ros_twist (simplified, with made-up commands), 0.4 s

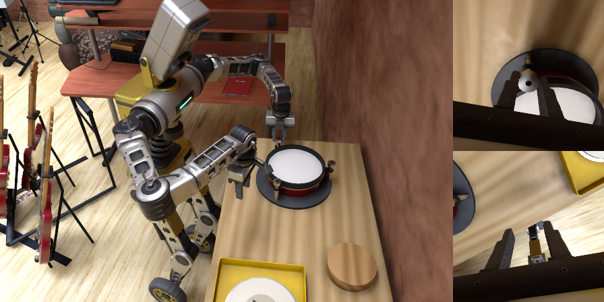R 388 -156 223, 0 0 -100, -1 -100 0, 44. L 375 248 119, 0 0 -100, 97 26 0, 28. Base. Camera 691 -867 1060, -34 67 -66, 91 42 -3

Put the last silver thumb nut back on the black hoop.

right_twist: {linear: {x: 0.000, y: 0.000, z: 0.000}, angular: {x: 0.00, y: 0.00, z: 0.00}}
right_gripper: {position: 0.044}
left_twist: {linear: {x: -0.001, y: 0.001, z: -0.008}, angular: {x: 0.00, y: 0.00, z: -0.47}}
left_gripper: {position: 0.018}
cmd_vel: {linear: {x: 0.000, y: 0.000}, angular: {z: 0.000}}
